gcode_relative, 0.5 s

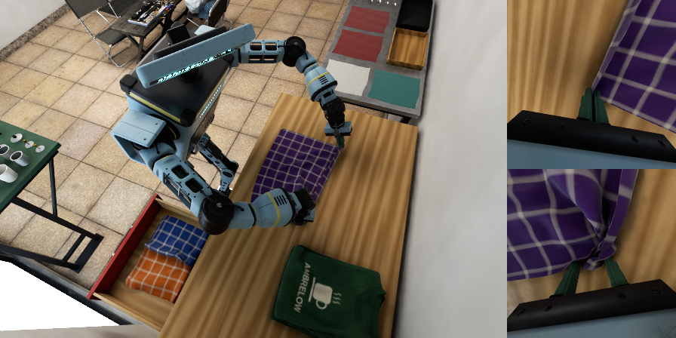R 585 -201 816, 0 0 -100, 97 23 0, 46. L 670 229 838, 41 -15 -90, -91 -1 -41, 2. Base. Camera 600 -574 1852, -23 45 -86, 92 38 -5

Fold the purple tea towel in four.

T1 G91 G1 X0.3 Y0.6 Z-0.8 A-0.4 B0.1 C0.0 S40.4
T2 G91 G1 X0.0 Y0.0 Z0.0 A0.0 B0.0 C0.0 S4.1
